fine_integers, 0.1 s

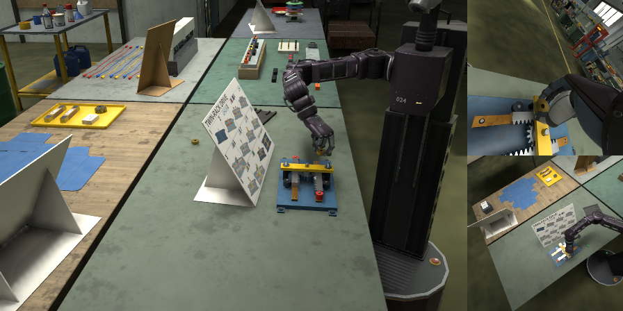R 548 -144 113, 0 0 -100, 10 99 0, 21, tips 12 21 104, 19 54 105, 5 55 105, -9 36 47, -18 35 43. Base. Camera 1700 350 739, -72 -52 -46, -58 81 -2
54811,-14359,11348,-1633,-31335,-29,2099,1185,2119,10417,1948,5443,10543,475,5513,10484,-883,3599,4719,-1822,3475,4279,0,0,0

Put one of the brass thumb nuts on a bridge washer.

54664,-14330,11513,-1632,-31349,-22,589,1446,4735,9502,1773,4117,10072,456,4366,9994,-902,3623,4710,-1790,3476,4277,1076,-456,601
